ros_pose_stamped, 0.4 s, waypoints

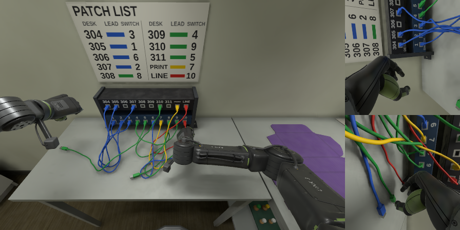R 490 -95 836, 34 -62 -71, 88 48 0, 15, tips 15 26 124, 15 68 125, 6 43 75, -10 40 66, -21 39 60. L 492 413 1005, 44 55 -71, -78 62 -1, 16, tips 15 -25 124, 15 -69 125, 6 -43 74, -10 -40 66, -22 -39 59. Base. Head 0 42. Camera 106 2 1350, 75 0 -67, 0 -100 0
right_pose: {position: {x: 0.4896, y: -0.0954, z: 0.8362}, orientation: {x: 0.473, y: 0.793, z: -0.197, w: 0.330}}
right_gripper: {position: 0.0149}
right_thumb: {thumb_x: 0.0151, thumb_y: 0.0258, thumb_z: 0.1242}
right_index: {index_x: 0.0150, index_y: 0.0680, index_z: 0.1252}
right_middle: {middle_x: 0.0061, middle_y: 0.0435, middle_z: 0.0748}
right_ring: {ring_x: -0.0103, ring_y: 0.0404, ring_z: 0.0658}
right_little: {little_x: -0.0212, little_y: 0.0388, little_z: 0.0596}
left_pose: {position: {x: 0.4920, y: 0.4125, z: 1.0046}, orientation: {x: -0.403, y: 0.832, z: 0.164, w: 0.344}}
left_gripper: {position: 0.0156}
left_thumb: {thumb_x: 0.0149, thumb_y: -0.0253, thumb_z: 0.1242}
left_index: {index_x: 0.0150, index_y: -0.0686, index_z: 0.1250}
left_middle: {middle_x: 0.0059, middle_y: -0.0432, middle_z: 0.0736}
left_ring: {ring_x: -0.0096, ring_y: -0.0403, ring_z: 0.0657}
left_little: {little_x: -0.0215, little_y: -0.0388, little_z: 0.0594}
base: {forward: 0.0000, left: 0.0000, turn_left: 0.000}
head: {pan: 0.000, tilt: 0.726}

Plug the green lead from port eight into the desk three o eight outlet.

right_pose: {position: {x: 0.4894, y: -0.0966, z: 0.8342}, orientation: {x: 0.473, y: 0.793, z: -0.197, w: 0.329}}
right_gripper: {position: 0.0146}
right_thumb: {thumb_x: 0.0152, thumb_y: 0.0259, thumb_z: 0.1242}
right_index: {index_x: 0.0150, index_y: 0.0670, index_z: 0.1261}
right_middle: {middle_x: 0.0060, middle_y: 0.0433, middle_z: 0.0747}
right_ring: {ring_x: -0.0104, ring_y: 0.0405, ring_z: 0.0658}
right_little: {little_x: -0.0214, little_y: 0.0388, little_z: 0.0590}
left_pose: {position: {x: 0.4921, y: 0.4115, z: 1.0049}, orientation: {x: -0.402, y: 0.832, z: 0.164, w: 0.344}}
left_gripper: {position: 0.0154}
left_thumb: {thumb_x: 0.0154, thumb_y: -0.0252, thumb_z: 0.1242}
left_index: {index_x: 0.0146, index_y: -0.0684, index_z: 0.1246}
left_middle: {middle_x: 0.0057, middle_y: -0.0433, middle_z: 0.0733}
left_ring: {ring_x: -0.0096, ring_y: -0.0404, ring_z: 0.0652}
left_little: {little_x: -0.0212, little_y: -0.0389, little_z: 0.0590}
base: {forward: 0.0001, left: 0.0000, turn_left: 0.000}
